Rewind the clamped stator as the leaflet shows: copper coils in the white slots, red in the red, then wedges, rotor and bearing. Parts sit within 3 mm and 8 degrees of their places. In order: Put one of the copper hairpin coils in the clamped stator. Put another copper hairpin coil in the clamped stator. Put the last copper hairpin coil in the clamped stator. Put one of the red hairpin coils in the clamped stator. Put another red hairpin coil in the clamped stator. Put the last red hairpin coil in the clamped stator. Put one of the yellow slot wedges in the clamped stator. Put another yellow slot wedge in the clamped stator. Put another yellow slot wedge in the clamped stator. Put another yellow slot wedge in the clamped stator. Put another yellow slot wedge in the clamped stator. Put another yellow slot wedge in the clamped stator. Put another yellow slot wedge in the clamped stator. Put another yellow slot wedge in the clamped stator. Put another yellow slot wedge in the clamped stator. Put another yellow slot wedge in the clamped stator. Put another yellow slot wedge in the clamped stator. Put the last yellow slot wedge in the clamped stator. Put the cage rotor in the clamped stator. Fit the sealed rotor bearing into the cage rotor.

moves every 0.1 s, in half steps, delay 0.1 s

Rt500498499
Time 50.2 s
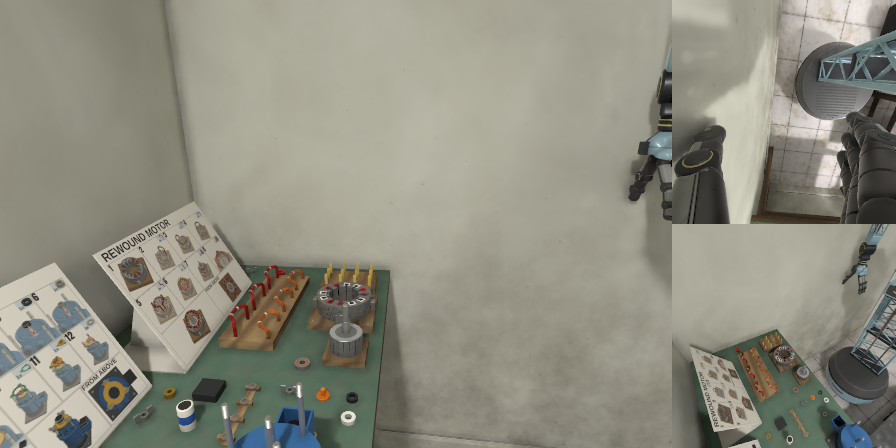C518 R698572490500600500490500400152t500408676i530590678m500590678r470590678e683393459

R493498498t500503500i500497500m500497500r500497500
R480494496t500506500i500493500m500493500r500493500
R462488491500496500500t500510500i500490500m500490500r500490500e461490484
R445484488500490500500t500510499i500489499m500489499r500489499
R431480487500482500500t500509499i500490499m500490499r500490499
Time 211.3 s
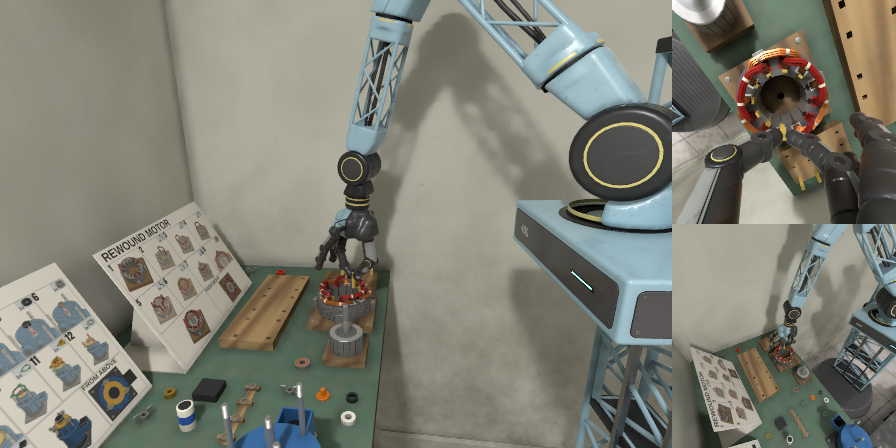C518 R506609483493600506424490564002t500486676i530594677m500512678r470596676e545432455

hold
hold
R500500500
Rt500507497m500488495
Rt500501500m500499500
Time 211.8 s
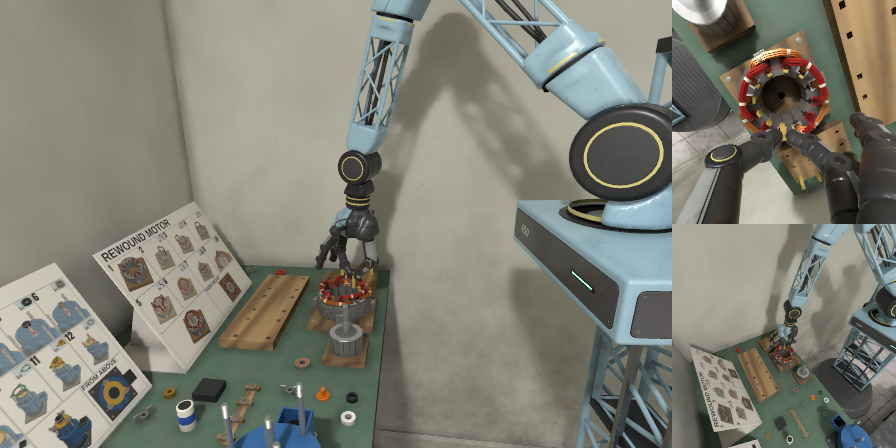C518 R506609483493600506424490564002t500486676i530594677m500512678r470596676e545432455

Rt500499500m500501500
hold
Rt500499499m500500499
Rt500498500
Rt500495500m500503499
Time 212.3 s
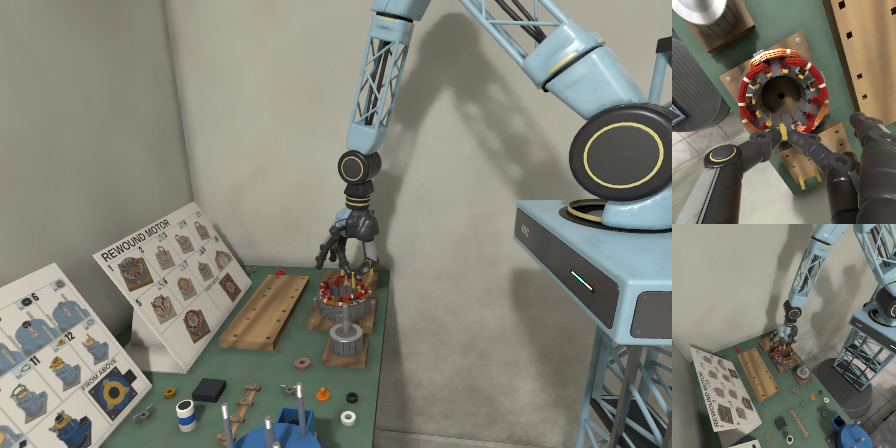C518 R506609483493600506424490564006t500485676i530594677m500514678r470596676e545432455

Rt500495500m500504500
Rt500494500
Rm500501500
hold
Rt500497501
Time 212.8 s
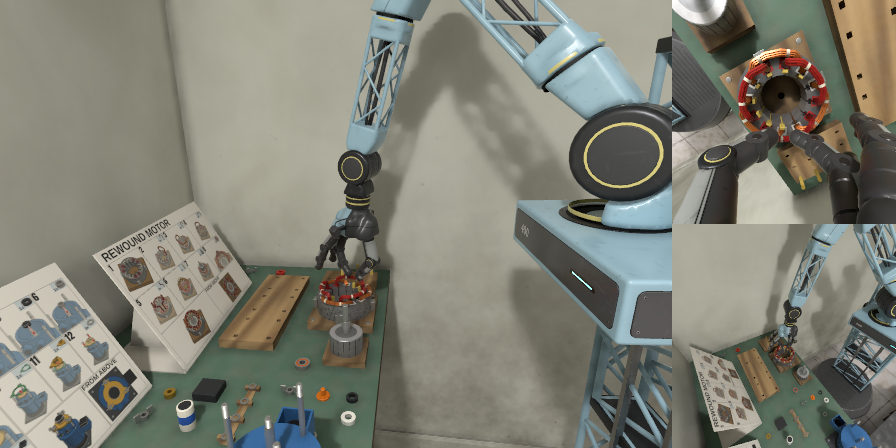C518 R506609483493600506424490564014t500480675i530594677m500517678r470596676e545432455

hold
hold
R500492506500498500500t500499501
R498484515500494500500
R493482539500484500500t500502500i500511494r500511494
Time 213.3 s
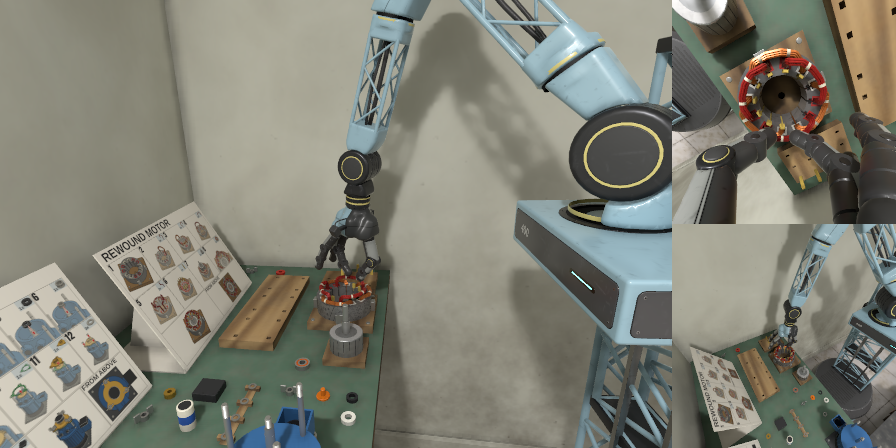C518 R506608483493600506423491564016t500478676i530594677m500517678r470596676e546432455

R486488564500472500500i500517491r500517490
R480502591499462499500i500517490r500517490
R478514607499454499500i500516489r500516489
R478522609500454500500i500514489r500513490
R480526600500460503500i500512491r500510492
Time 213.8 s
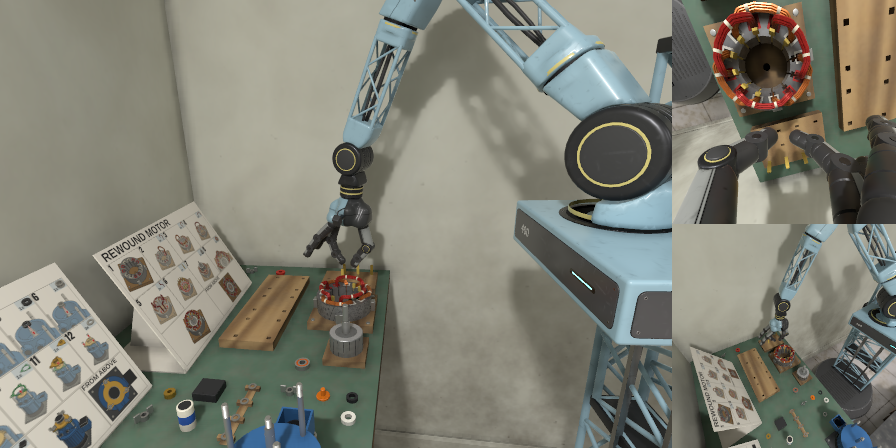C518 R502607502493600504409492540014t500480676i530612667m500517678r470614666e554437469

R486534570500470503500r500506495
R492540542501482501500i500503497r500503497
R496536517
R497524503501498501500i500501499
Ri500505496
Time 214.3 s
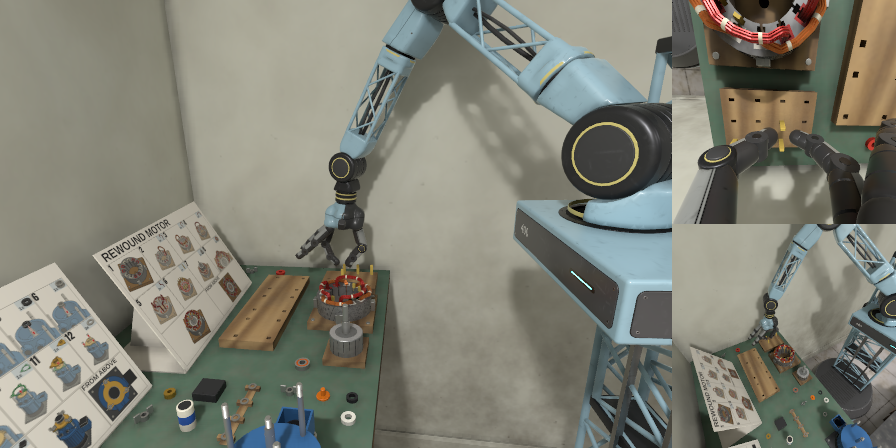C518 R499616519491600501402491517014t500480676i530622660m500517678r470624658e558450485

R500502500i500505496
hold
hold
R500504500
R500508500
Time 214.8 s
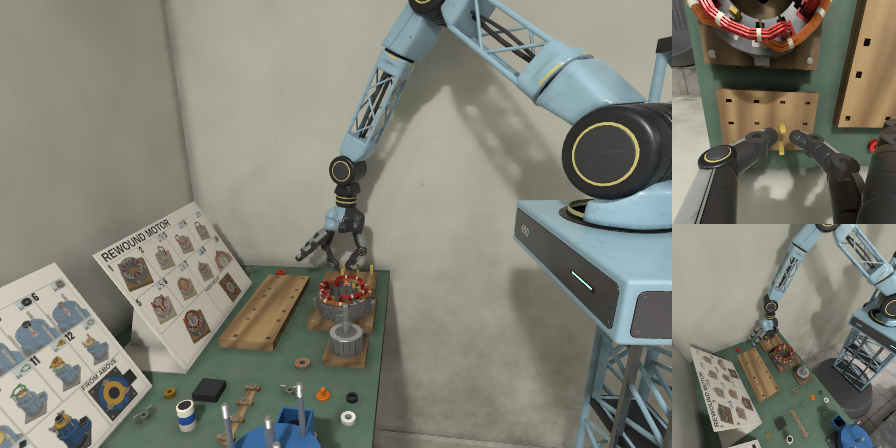C518 R499617518491600502402491517014t500480676i530624658m500517678r470624657e557451486

R500514500500500497500
R500518500500502497500
R499516499
R500512500t500502500m500499500
R500506500t500505500m500495500
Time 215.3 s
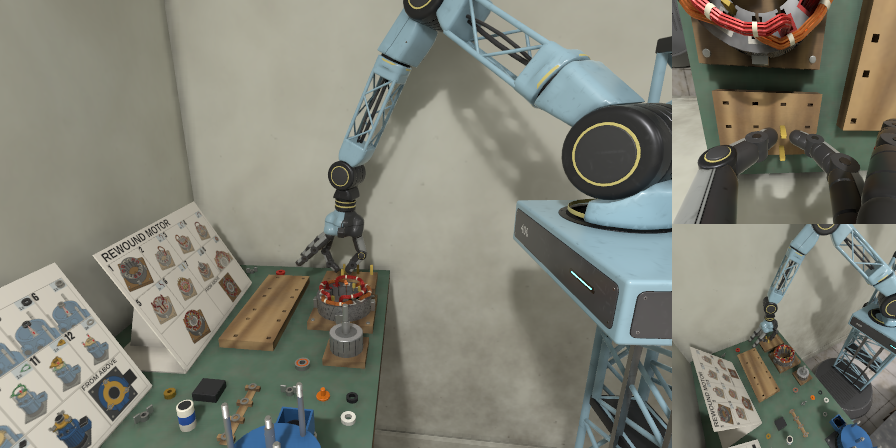C518 R498621518492600502402492518014t500480676i530623658m500517678r470624657e555453486

R500504500t500505500
Rt500505500m500495500
Rt500505500m500495500
Rt500502499i500501499m500497499
Rt500507497i500498501m500489495r500496504
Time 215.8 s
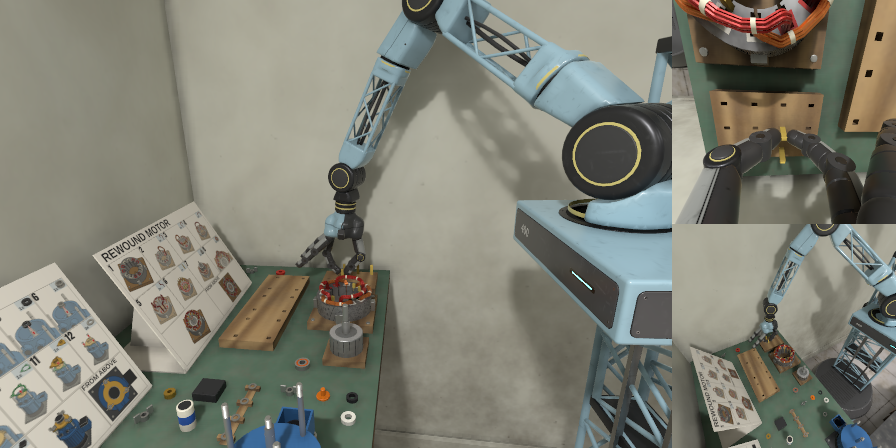C518 R498622519492600502402492518005t500485676i530623658m500513679r470624657e554454486

R500498500t500511495i500494505m500482491r500493506
R500486500t500513494i500492507m500480490r500493506
R500468500t500513494i500493505m500480491r500492506
R500440500i500494504r500492506
R500418497i500495503r500492506
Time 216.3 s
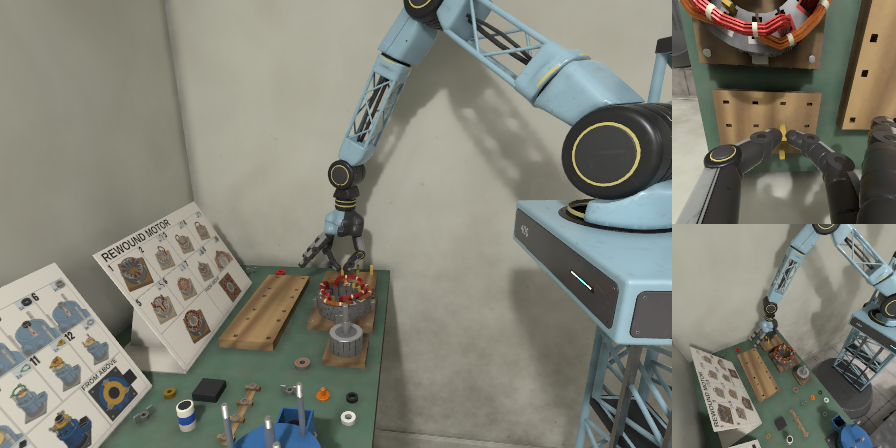C518 R498619519492600502402492518002t500486675i530614666m500511677r470617663e556451485

R502410487i500493505r500492505
R503420470i500492505r500492505
R501446442i500494504r500492505
R505470414i500499500r500492505e505458452
R507488396i500499500r500492504
